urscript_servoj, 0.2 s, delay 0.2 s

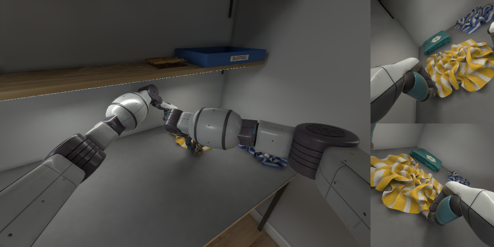R joints 113 14 -93 81 50 -102 119, 836 22 821, 1 -1 -100, 61 -79 1, 0, tips 20 47 154, 30 57 153, 4 60 154. L joints 101 20 -47 45 72 -68 -35, 1017 174 858, 0 -1 -100, -69 73 0, 0, tips 18 -51 153, 30 -58 153, 3 -60 154. Torso joints 372. Base. Head 6 32. Camera 244 9 1344, 85 9 -52, 10 -99 0
servoj([1.9680, 0.2436, -1.6295, 1.4191, 0.8680, -1.7820, 2.0688]) # right
rq_move(255) # right
set_thumb([0.020, 0.047, 0.154]) # right
set_index([0.030, 0.057, 0.153]) # right
set_middle([0.004, 0.060, 0.154]) # right
servoj([1.7620, 0.3542, -0.8202, 0.7838, 1.2557, -1.1830, -0.6114]) # left
rq_move(255) # left
set_thumb([0.018, -0.051, 0.153]) # left
set_index([0.030, -0.058, 0.153]) # left
set_middle([0.003, -0.060, 0.154]) # left
set_torso([0.372])
set_base([0.000, 0.000, 0.0000])
set_head([0.1001, 0.5504])

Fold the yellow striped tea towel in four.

servoj([1.9706, 0.2443, -1.6298, 1.4250, 0.8663, -1.7929, 2.0692]) # right
set_thumb([0.027, 0.087, 0.135]) # right
set_index([0.028, 0.036, 0.142]) # right
set_middle([0.007, 0.048, 0.148]) # right
set_thumb([0.026, -0.089, 0.134]) # left
set_index([0.028, -0.037, 0.142]) # left
set_middle([0.007, -0.048, 0.147]) # left
set_base([0.000, 0.000, -0.0003])
set_head([0.0996, 0.5521])
